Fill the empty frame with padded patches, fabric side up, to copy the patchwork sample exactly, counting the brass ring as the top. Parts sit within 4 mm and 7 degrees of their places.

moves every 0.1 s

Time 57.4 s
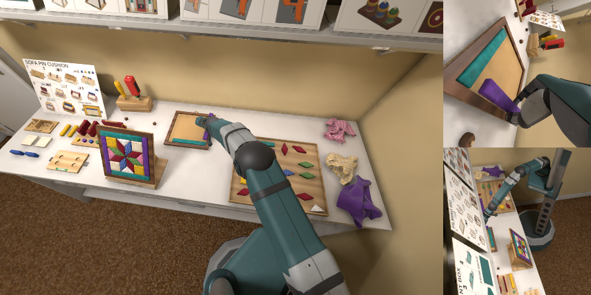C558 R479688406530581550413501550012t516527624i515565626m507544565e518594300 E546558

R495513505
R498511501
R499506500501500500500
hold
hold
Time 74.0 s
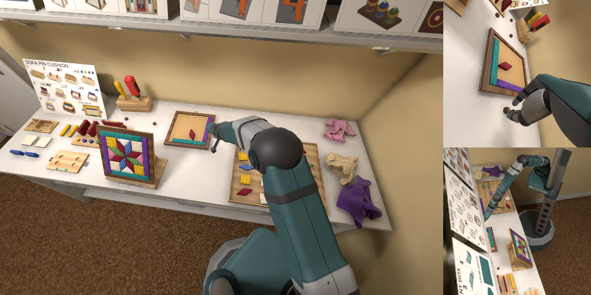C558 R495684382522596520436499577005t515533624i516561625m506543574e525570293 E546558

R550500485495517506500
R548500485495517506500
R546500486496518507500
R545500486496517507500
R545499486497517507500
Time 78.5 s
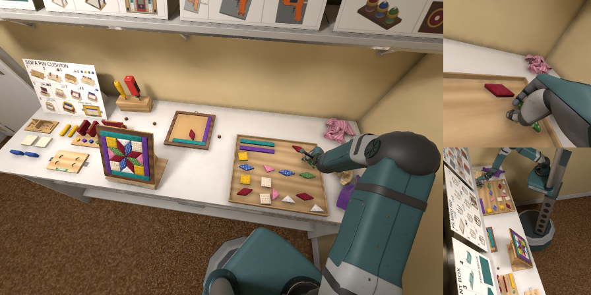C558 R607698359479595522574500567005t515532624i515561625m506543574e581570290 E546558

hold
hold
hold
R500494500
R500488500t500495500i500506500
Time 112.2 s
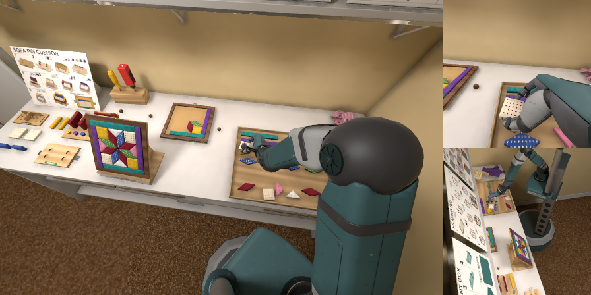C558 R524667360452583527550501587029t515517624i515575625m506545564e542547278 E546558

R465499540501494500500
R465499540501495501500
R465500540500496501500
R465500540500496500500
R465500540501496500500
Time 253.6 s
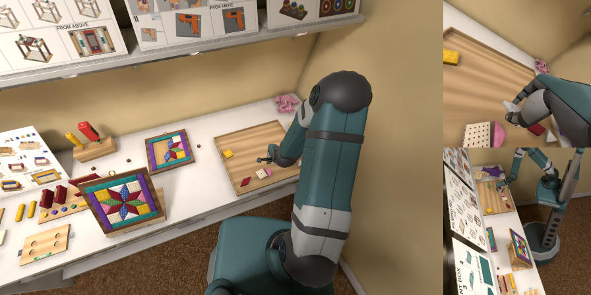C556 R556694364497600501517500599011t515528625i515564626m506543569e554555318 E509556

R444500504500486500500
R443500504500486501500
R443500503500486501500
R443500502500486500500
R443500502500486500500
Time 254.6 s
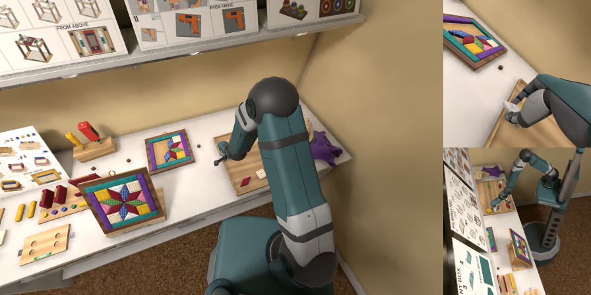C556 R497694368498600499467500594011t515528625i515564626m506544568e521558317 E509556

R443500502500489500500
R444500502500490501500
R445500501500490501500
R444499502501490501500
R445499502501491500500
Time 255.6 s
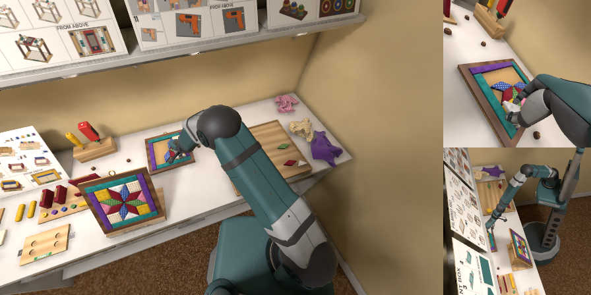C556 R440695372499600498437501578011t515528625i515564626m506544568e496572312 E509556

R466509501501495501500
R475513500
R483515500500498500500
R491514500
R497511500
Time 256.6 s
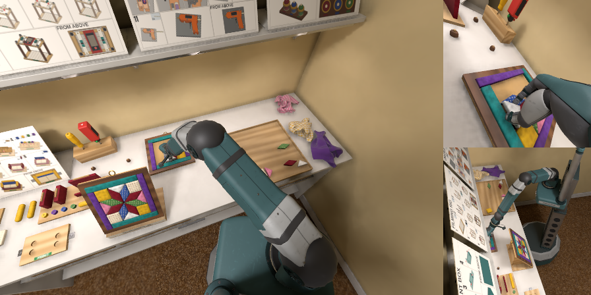C556 R427703372499600499433500574011t515528625i515564626m506544568e489584313 E509556

R501500500
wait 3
R500500500
R500501500
Rt502506499
hold
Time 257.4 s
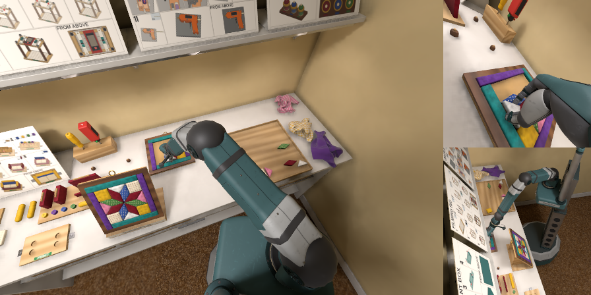C556 R427704372499600499433500574011t516528625i515564626m506544568e489584313 E509556

hold
Rt500503499i500497499
Rt499500500i500499500
Rt499498500i500502500
Rt499496500i500504500
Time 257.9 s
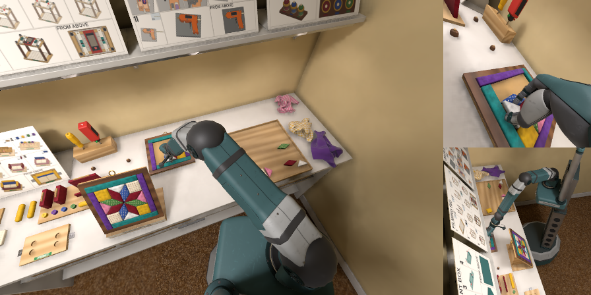C556 R427704372499600499433500574013t516526625i515565626m506544568e489584313 E509556

Rt500493500i500508500m500500502
Rt500497499i500506499
Ri500503499m500501503
Ri500500499m500500502
Rt499501500m500500504
hold
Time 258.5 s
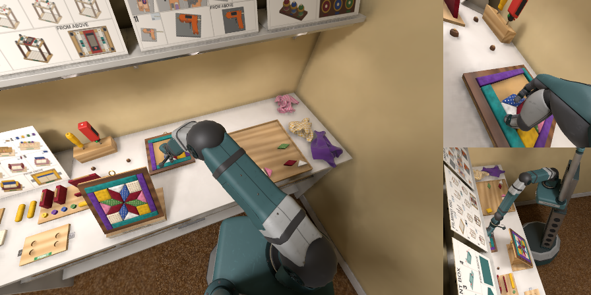C556 R427704372499600499433500574020t516523624i516571625m507544572e489584313 E509556

hold
R500496500
R500493500
R500492500
R501493500
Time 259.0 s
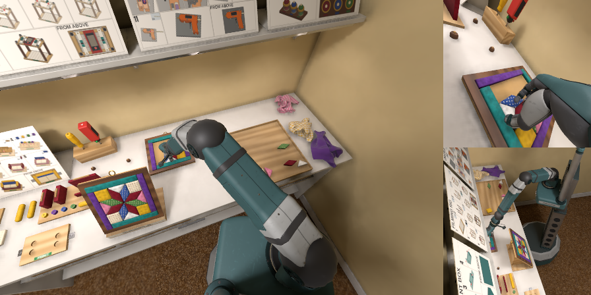C556 R427701373499600499433500574019t515523624i516571625m507544574e490582313 E509556

hold
R500499500
hold
hold
hold
Rt515505500i500504501m499499504
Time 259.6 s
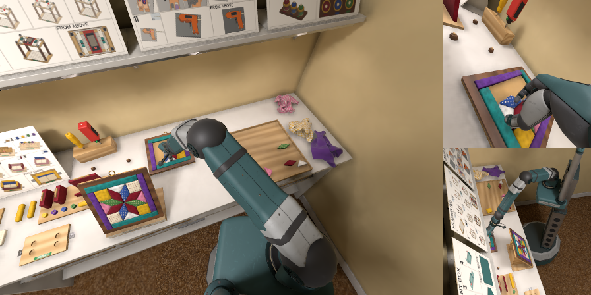C556 R427701373499600499433500574019t516523624i516571625m506544574e490581313 E509556

Rt540525492i500531497m498509530
Rt550545477i506559484m496552551
Rt534559462i509557476m497596530
Rt500559457i509538475m500593497
Rt487537472i506517485
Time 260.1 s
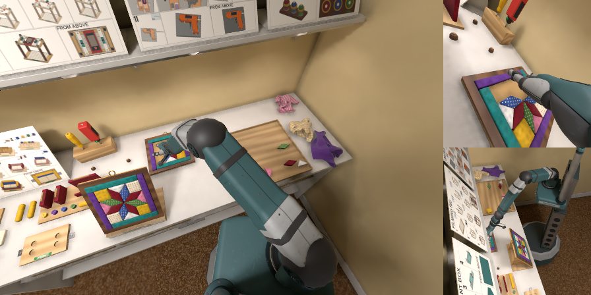C556 R427701373499600499433500574030t567595580i524639601m503641614e490581313 E509556

Rt492513490i503504496
Rt501497502i498489511m500500499
Rt498485510i491460527m499463517
Rt486473513i491429527m500414505
Rt472463507i495423513m502408469
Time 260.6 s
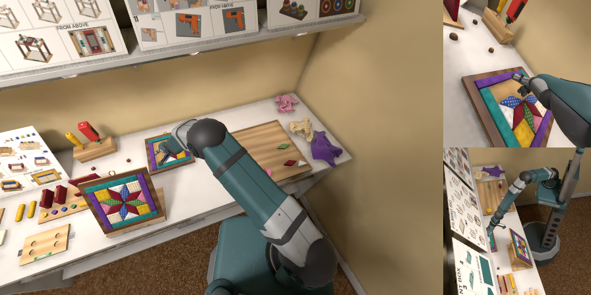C556 R427701373499600499433500574001t559586588i517602625m503602625e490581313 E509556

Rt464459493i499450501m503441453
Rt470458492i501480497
Rt473459492i500492498m501497489
Rt475459490m500499497
R500499500t474458490i499493498m500499498
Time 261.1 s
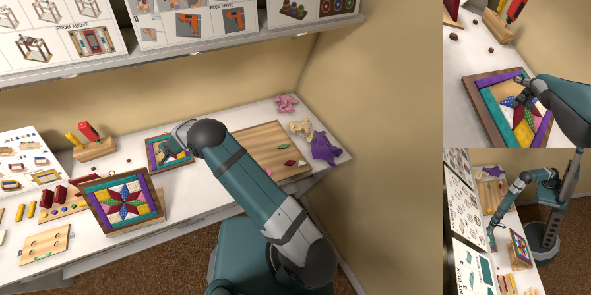C556 R427701373499600499433500574000t551587591i515559627m506543578e490581313 E509556

R501493501t474457490i498493498m500499498
R503488504501501501500t476459490m500500498
R507487510502504504500t475457489i497495499m500500498
R510488518502507506500t476457489
R514491525503509507500t477457489i497494498m500500499
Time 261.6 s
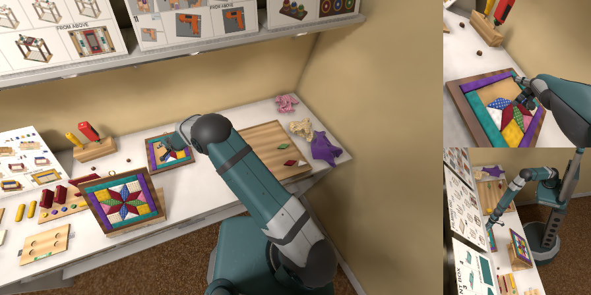C556 R430695378492600502439494579000t551587590i515562628m506543575e493578313 E509556

R518496530505509509500t479458490i496494498m500501499
R520499533506510510500t479458490i496494498
R520501534506510510500t478456488
R518503532506509509500t479458490
R516506528506507507500t480457489
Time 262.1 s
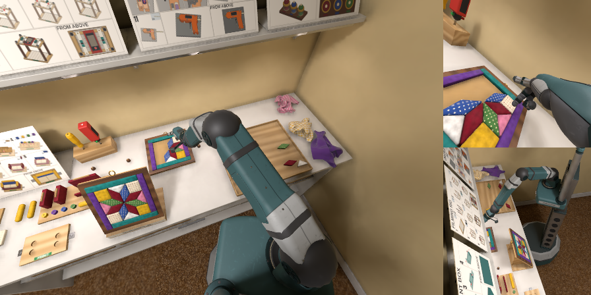C556 R439695396477596515456476587000t551587590i515561627m506544574e498582320 E509556

R514508523505505506500t480458490
R512510519504504505500t478456488
R508511512503503503500t480457489
R504511505t480457489
R502509502t478456489
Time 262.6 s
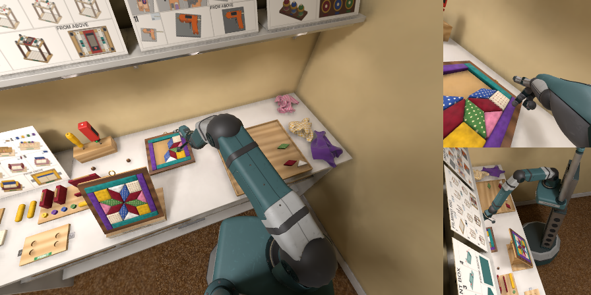C556 R443700403473594521462469587000t551587590i515561627m506544574e500589324 E509556

R501507501t478456488
R500505500t478456489
R500505500t480458490
R500505499t480458490
R501505499t478456488
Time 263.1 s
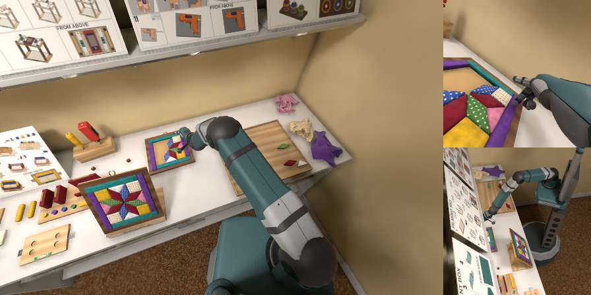C556 R443703403473594521462469587000t551587590i515561627m506544574e500592325 E509556

R501503499t479457490
Rt480457489
Rt480458490
Rt478456488
Rt480457489
Rt480457489
Rt478456489
R504497500t478456488
R510493501500502500500t478456489
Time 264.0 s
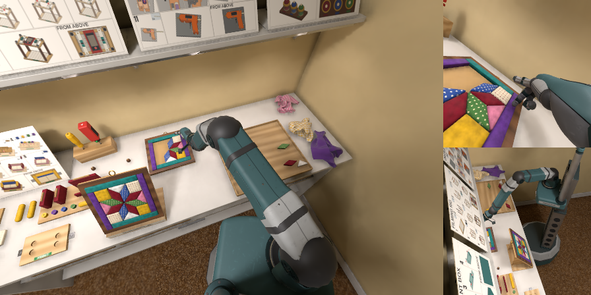C556 R445703403473594521463469587000t551587590i515561627m506544574e500592325 E509556

R515489503500503501500t480458490
R517488503500503500500t480458490
R517488503500502500500t478456488
R516489503500502500500t479457490
R513491503500502500500t480457489
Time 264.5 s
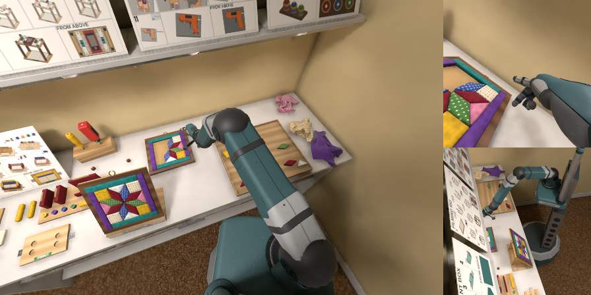C556 R453697405473594523467469589000t551587590i515560627m506544574e504585325 E509556

R510494502500502500500t480458490
R506496501t478456488
Rt480457489
Rt480457489
Rt478456489
Rt479457489i496493498
Rt480457498i496500500
Rt479450518i495518501
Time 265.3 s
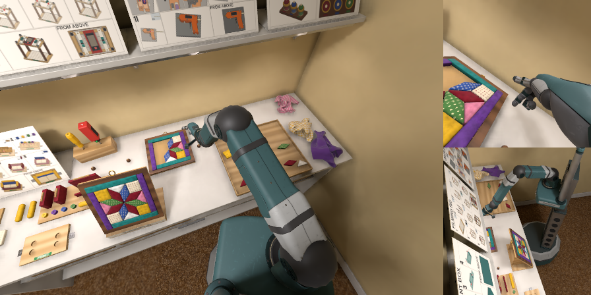C556 R455696405473594523468469590000t551587590i515563628m506544574e506583325 E509556

Rt475433528i494534497
R500500500t474417535i495536494
Rt472400537i496526493
Rt463401528
Rt460443508
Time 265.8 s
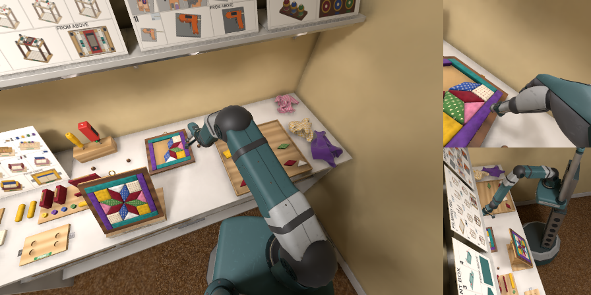C556 R455696405473594523468469590036t551522623i511601624m506544575e506583325 E509556

R500500500t486480497
Rt493495499
Rt493499500
R501500499t494513501i499494501
R507500496498502501500t497519501i498490502
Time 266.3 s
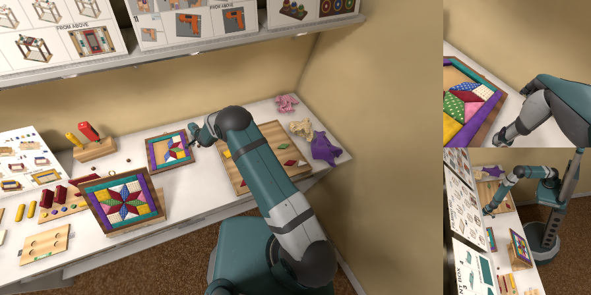C556 R455696405473594523468469590066t518492623i511600625m506544575e506583325 E509556

R513500493496504502500t498517501
R519499489495506503500t499508500
R525499486494507503500t499505501
R531500483492509504500t499504500
R534500481491511506500t500502500i498511497
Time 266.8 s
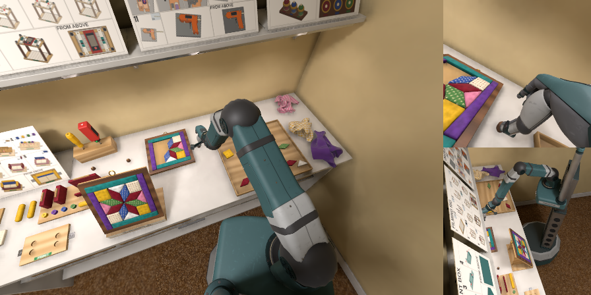C556 R467696398470594517481477595042t516509624i512589627m506544574e510577324 E509556

R536500480491512507500t500503500i498509498m500500497
R538501479491513507500i497502499m500499500
R537501479492514507500m500500501
R535502481493513507500
R531504483493512506500i497497500
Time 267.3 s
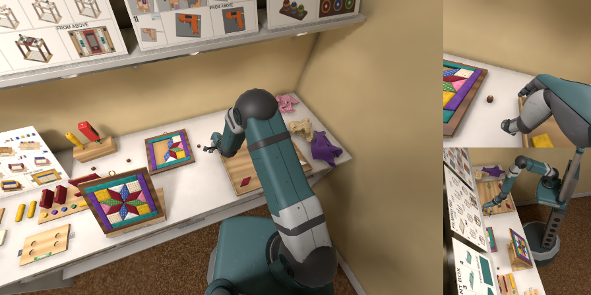C556 R486696386461591512508491599042t516512624i511594626m506544574e518569324 E509556

R527505485494511506500t499500500
R524508487496510505500
R520510489497508505500
R514513492498506503500
R509513495499504502500
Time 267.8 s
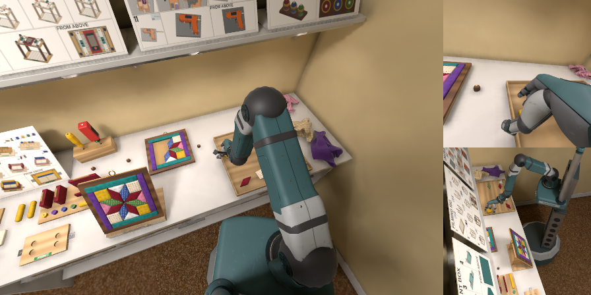C556 R497701379454588513525499597041t515512624i511592627m506544574e522570326 E509556

R504508498499502501500t500501500i498507498m500500499
Rt500502500i498506498m500500497
R501500500t500499500i497497500m500499500
Rt500499500i498493501m500500501
Ri500493501
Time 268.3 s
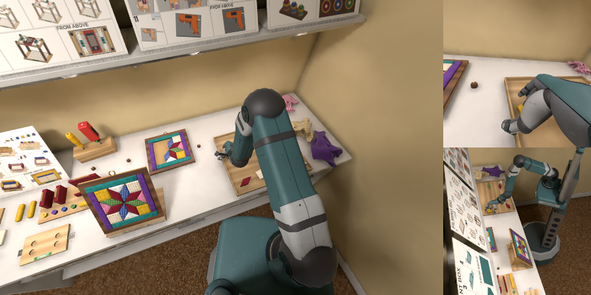C556 R498703379454588513527500596041t515512624i511593627m506543574e523572327 E509556

Ri499497500
Ri499498500
Rt500498500i499503499
Rt500503500i499506499m500500499
Rt500501500i500503500m500500501
Ri501495500m500500501
Rt500499500i502494500
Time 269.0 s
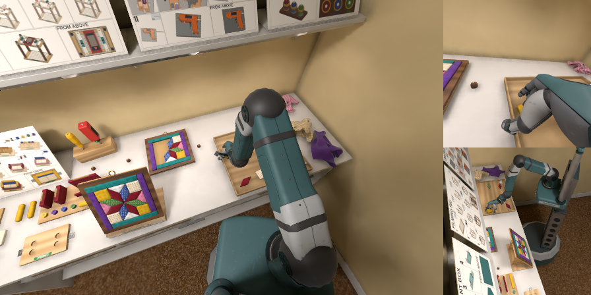C556 R498703379454588513527500596040t515513624i512592627m506543574e523572327 E509556

Ri502496499
Ri501496499
R500502500t500499500i501498500
R500507500t500504500i501501501m500500498
R500512501t500499500i501497500m500500499
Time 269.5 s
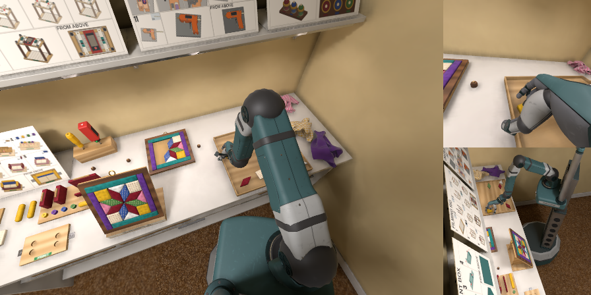C556 R498704379454588513527500596038t515512624i514587626m506544574e523573327 E509556

R501513501t500499500i501499499
R501511499t500501500i501504499
R502505493t500499500i500501500m500500501
R504501488t500501500i500497500
R507500483t500503500i500493500m500500498
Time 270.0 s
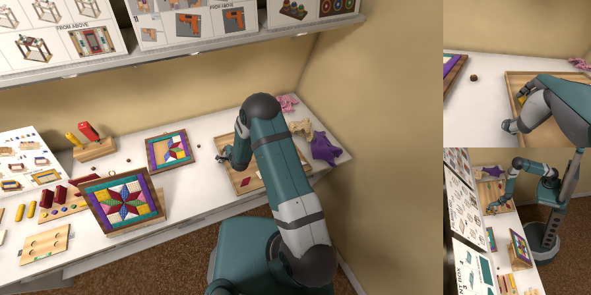C556 R499708376454588513527500596037t515513624i515586626m506544574e522577329 E509556

R508500481t500503500m500500497
R510500482500501500500t500498500i500498500m500500501
R510500484t500497500m500500502
R509500488500501500500
R506500493
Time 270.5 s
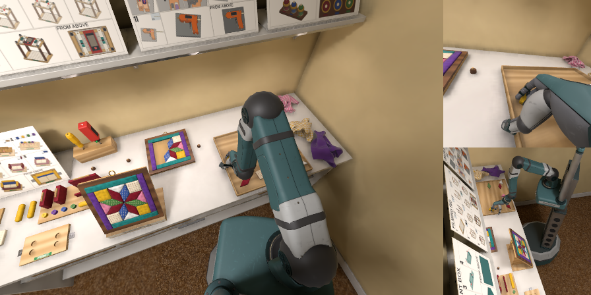C556 R504708368454588514528500596036t515512624i515581626m506544574e524576329 E509556

R503500497
hold
hold
R500495499
R501488500
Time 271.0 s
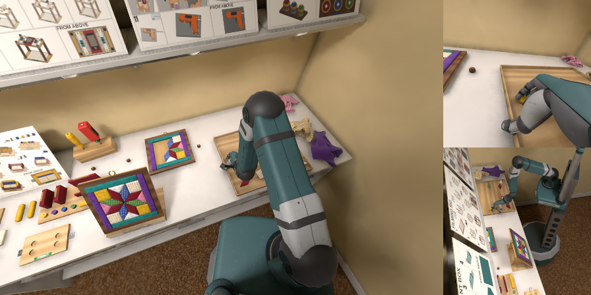C556 R504707367454588514529500596036t515512624i515581626m506544574e524575329 E509556

R503483502500501500500
R506481506500502500500
R512486512500504500500
R517492517500505500500
R519498518500505500500
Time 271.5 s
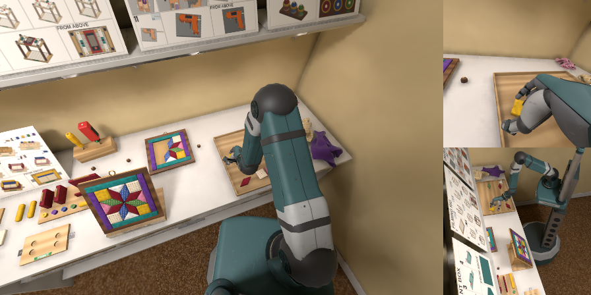C556 R509700371455588516533500594036t515512624i515581626m506544574e529568326 E509556

R518502517500505500500
R513506512500504500500
R509508508
R506505504
hold
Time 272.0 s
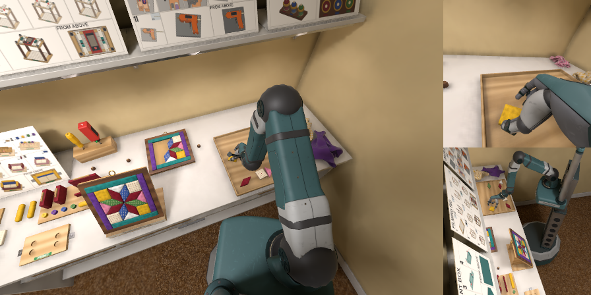C556 R515702377456588518539500592036t515512624i515581626m506544574e532570328 E509556

R501500500500500500500
hold
hold
R500502499501502502500
R500503498502503504500
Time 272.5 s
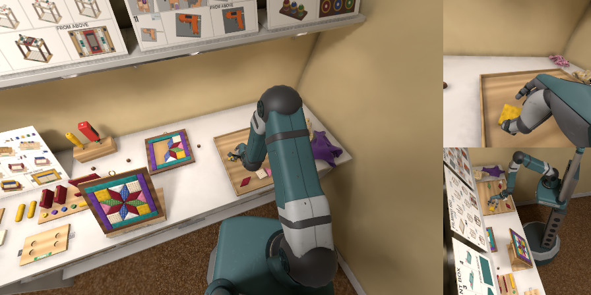C556 R515703377455587519540500592036t515512624i515581626m506544574e532571329 E509556

R500506497502504504500
R501510497502504504500
R501512498
R500512499
R500508500500500500500
